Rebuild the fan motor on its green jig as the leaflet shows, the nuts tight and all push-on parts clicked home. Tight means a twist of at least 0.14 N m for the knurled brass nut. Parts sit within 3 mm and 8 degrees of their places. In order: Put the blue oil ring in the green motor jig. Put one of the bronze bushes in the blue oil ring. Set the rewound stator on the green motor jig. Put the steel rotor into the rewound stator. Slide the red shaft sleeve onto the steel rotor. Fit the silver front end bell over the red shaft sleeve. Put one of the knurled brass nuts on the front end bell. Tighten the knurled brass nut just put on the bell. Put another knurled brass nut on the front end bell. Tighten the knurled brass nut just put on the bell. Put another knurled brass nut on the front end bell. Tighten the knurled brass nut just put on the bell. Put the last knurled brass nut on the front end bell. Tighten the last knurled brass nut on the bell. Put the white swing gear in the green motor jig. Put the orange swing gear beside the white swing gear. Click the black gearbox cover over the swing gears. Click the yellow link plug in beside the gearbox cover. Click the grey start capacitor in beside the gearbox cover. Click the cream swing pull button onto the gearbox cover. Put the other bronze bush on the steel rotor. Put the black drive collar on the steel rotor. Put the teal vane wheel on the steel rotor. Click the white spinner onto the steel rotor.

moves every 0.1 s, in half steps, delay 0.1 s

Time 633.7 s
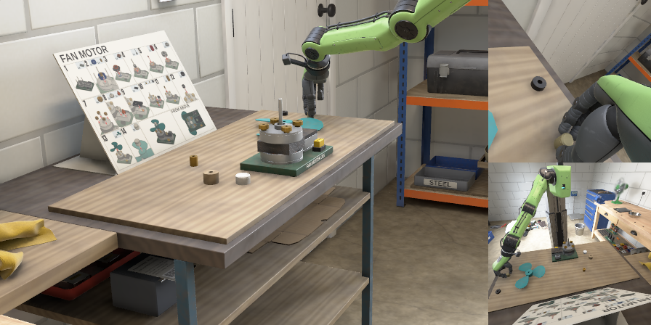C517 R541616742500600500502500600013t515531624i524558626m506559626r490540566e593547667

Rt501506498i499496498m500497498r500500499
Rt502514496i499494497m500496497r500500497
hold
Rr500500497
Rm499495498r500500497
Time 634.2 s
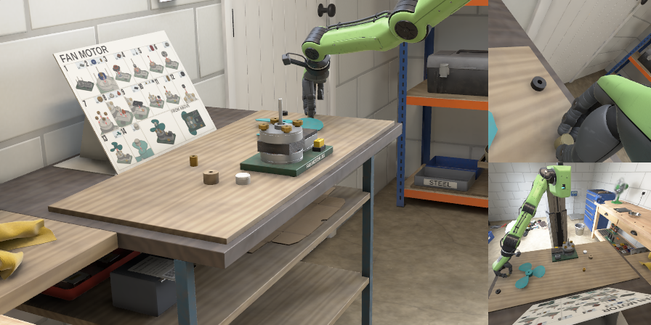C517 R541616742500600500502500600010t515532624i524557625m506558625r490540564e593547667

Rt501512496i498494498
Ri498493498r500500497
hold
R500496498r500501497
R500474498500508498500
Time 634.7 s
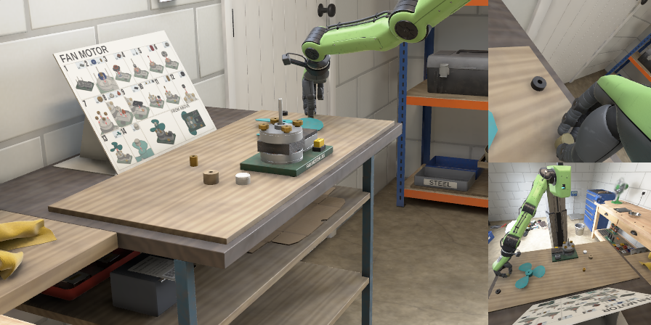C517 R541616742500600500502500600010t515533624i524557626m506558625r490541559e593547667

R499448494502514498500
R496440473502514498500m500494497r500501498
R494448448503510496500t501512496
R491460426503502496500t501514496i498492497m500493497r500501499
R487468413502494498500t501516495i498491497m500493497
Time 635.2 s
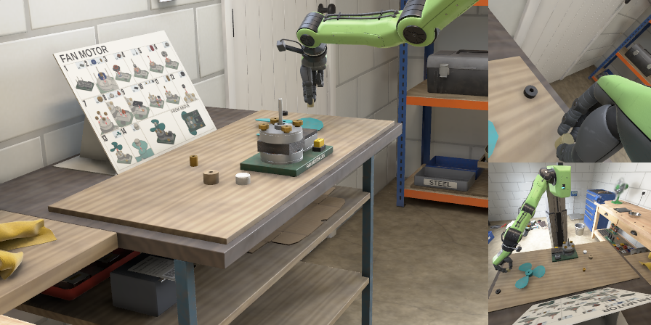C517 R540604734502600502511498599010t515533624i524557626m506558625r490542556e600552667

R485474403502486498500
R485474399500482498500
R486476397500476498500
R483476398498472500500
R483476398498470500500
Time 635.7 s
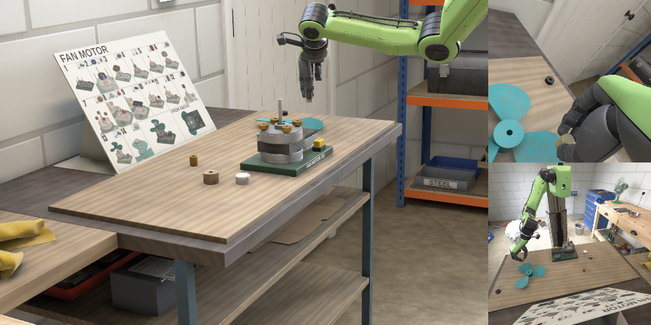C517 R537597712503600504498496600009t515533624i524557626m506558625r490543556e608559664

R483476400496468499500
R483476402496466499500
R482478406496466499500
R485478411496466499500
R485480413496466499500
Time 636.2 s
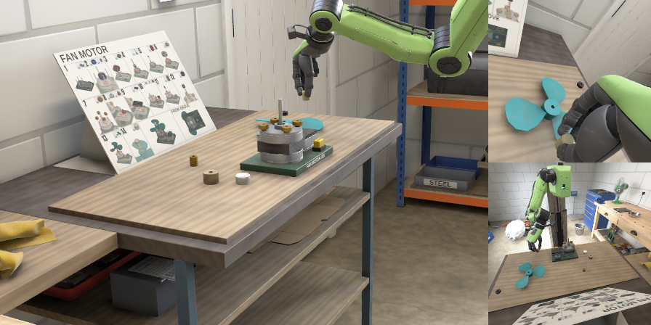C517 R533590686501600503469497595009t515533624i524557626m506558625r490543556e611566657

R487480415496466499500
R486480417498466500500
R488480419498466500500
R488480421498466500500
R487482425498468500500
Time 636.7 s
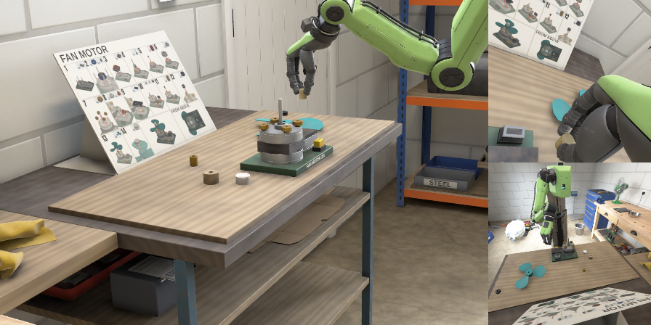C517 R530584663501600502439499579009t515533624i524557626m506558625r490543556e609573646

R489484429498470500500
R491494442498474500500
R493502456498480502500
R496504475
hold
